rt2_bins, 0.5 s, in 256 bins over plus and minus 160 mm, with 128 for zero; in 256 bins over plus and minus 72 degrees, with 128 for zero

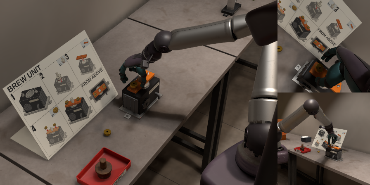R 612 62 139, 0 0 -100, 90 44 0, 57, tips 15 11 124, 24 82 125, 6 83 125, -10 40 66, -22 39 59. Base. Camera -381 792 1167, 60 -45 -66, -61 -79 0

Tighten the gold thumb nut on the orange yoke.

0 130 157 128 128 128 128 105 128 128 128 128 128 128 128 128 128 128 128 128 128 128 128 128 128 128
